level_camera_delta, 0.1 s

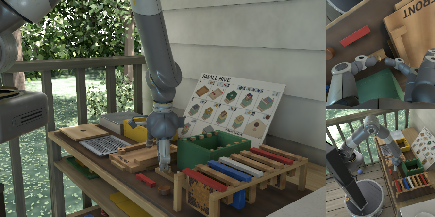R -2 402 974, -1 100 9, -12 -9 99, 19, tips 0 -23 158, 30 122 159, 0 20 160, -30 122 159. Base. Camera 445, 0 23 97, 100 0 0

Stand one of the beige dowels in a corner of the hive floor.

R501507499500500500499t500500500i500503497m500499500r500503497 B500500500
